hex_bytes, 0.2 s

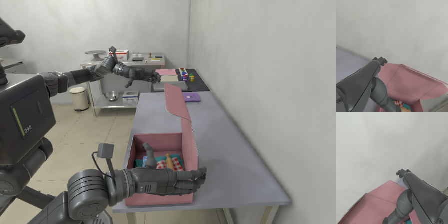R 18 321 368, 42 9 90, 89 15 -43, 96, tips 15 -36 106, 21 130 107, 4 131 109, -13 131 104, -31 125 84. L -108 263 795, 47 46 -76, -87 9 -48, 96, tips 15 36 106, 21 -129 107, 4 -130 108, -13 -131 104, -30 -124 85. Base. Camera 635, 0 46 89, 100 0 0

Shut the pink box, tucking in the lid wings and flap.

7FE8057FF80080080000D8008008008008008008008008008008008008008008006E85F688D7D39C56E2000800800800800800800800800800800800800800800800800800800
